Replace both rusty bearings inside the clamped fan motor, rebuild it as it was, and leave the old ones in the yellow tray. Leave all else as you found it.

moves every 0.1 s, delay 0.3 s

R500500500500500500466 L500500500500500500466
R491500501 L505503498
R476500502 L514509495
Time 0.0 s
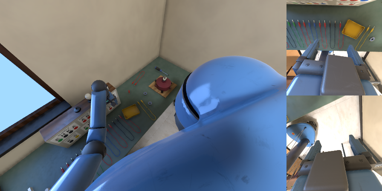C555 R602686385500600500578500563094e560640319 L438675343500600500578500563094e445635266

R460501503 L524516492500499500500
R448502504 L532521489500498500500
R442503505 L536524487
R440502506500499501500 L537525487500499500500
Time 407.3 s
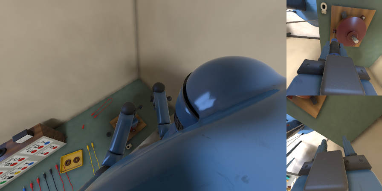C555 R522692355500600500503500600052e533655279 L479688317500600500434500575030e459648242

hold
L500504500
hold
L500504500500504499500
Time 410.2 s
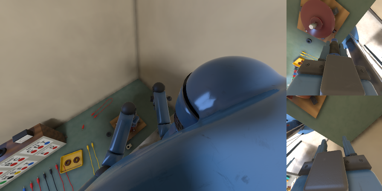C555 R522692355500600500503500600052e533655279 L479688317500600500593500462030e459648242

L500499500500441500500
L500500500501441500500
L500500499501441500500
L500499499500441499500
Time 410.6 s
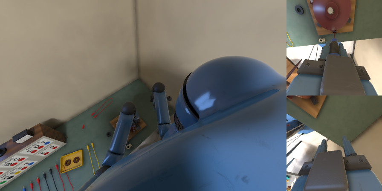C555 R522692355500600500503500600052e533655279 L479688317500600500587500549030e459648242

L500499500500441499500
L500500500500440500500
L500501500500443500500
L500503500500459500500
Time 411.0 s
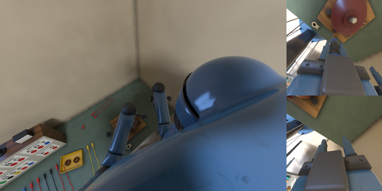C555 R522692355500600500503500600052e533655279 L479688317500600500516500599030e458648242

L500506500500476500500
L500505500500489500500
hold
hold
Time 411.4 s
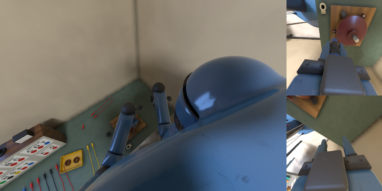C555 R522692355500600500503500600052e533655279 L479689317500600500442500581030e458648242

L500502500500525500500
L500502500500550500500
L500502499500560500500
L500502499500561500500
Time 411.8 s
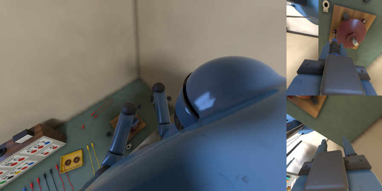C555 R522692355500600500503500600052e533655279 L479690317500600500434500575030e458648242

L500502499500560500500
L500502500500560500500
L500502500500561500500
L500502500500561500500
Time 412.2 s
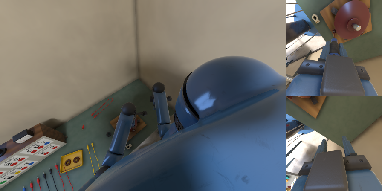C555 R522692355500600500503500600052e533655279 L479690317500600500509500600030e458648242

L500502499500561500500
L500502499500560500500
L500502499500560500500
L500502500500561500500
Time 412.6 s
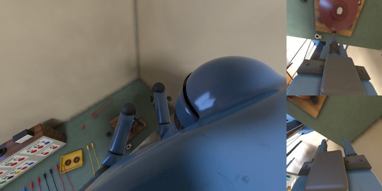C555 R522692355500600500503500600052e533655279 L479690317500600500583500555030e459648242

L500502500500561500500
L500501500500557500500
L500498500500536500500
L500495500500509500500
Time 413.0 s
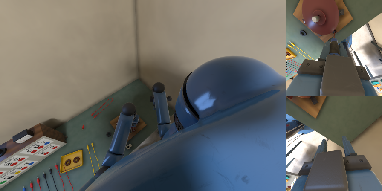C555 R522692355500600500503500600052e533655279 L479690317500600500595500470030e458649242

L500495500500478500500
L500497500500453500500
L500499500500443500500
L500499500500441500500
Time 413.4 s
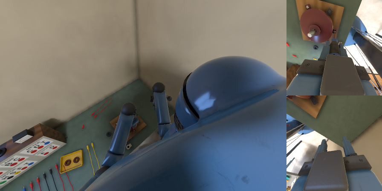C555 R522692355500600500503500600052e533655279 L479689317500600500568500426030e459648242

L500499500500441500500
L500499500500441499500
L500500499500441499500
L500500499500440500500
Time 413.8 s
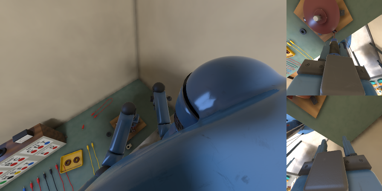C555 R522692355500600500503500600052e533655279 L479688317500600500600500496030e459648242

L500500500500441500500
L500499500500441500500
L500499500500441500500
L500499500500440500500
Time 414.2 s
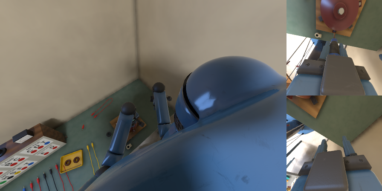C555 R522692355500600500503500600052e533655279 L479688317500600500565500576030e459648242

L500500500500441500500
L500500500500444500500
L500503499500460500500
L500506499500478500500
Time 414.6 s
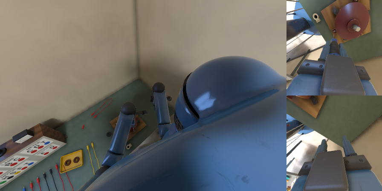C555 R522692355500600500503500600052e533655279 L479688317500600500481500598030e458648242

L500505500500491500500
L500504500
hold
L500504500500500500500
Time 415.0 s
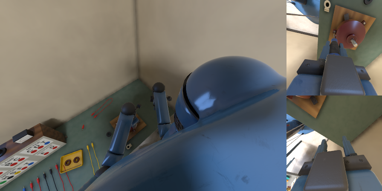C555 R522692355500600500503500600052e533655279 L479689317500600500428500570030e458648242

hold
L500504500500504500500
L500504500501525500500
L500504499501548500500
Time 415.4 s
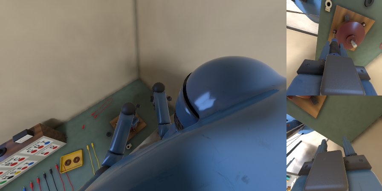C555 R522692355500600500503500600052e533655279 L479689317500600500427500568030e458648242

L500504500500558500500
L499504500500561500500
L499504500500561500500
L499504500500560500500
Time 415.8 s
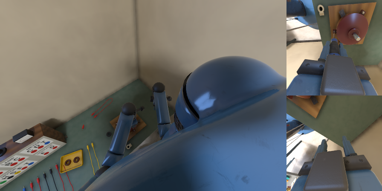C555 R522692356500600500503500600052e533655280 L479689317500600500465499594030e458648242

L500504500500561500500
L500504500500561500500
L500504500500561500500
L500504500500560500500
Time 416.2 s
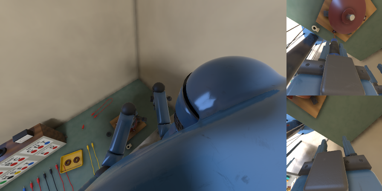C555 R522692355500600500503500600052e533655279 L479689317500600500552500586030e458648242

L500504500500560500500
L500504500500561500500
L500504500500561500500
L500503500500557500500
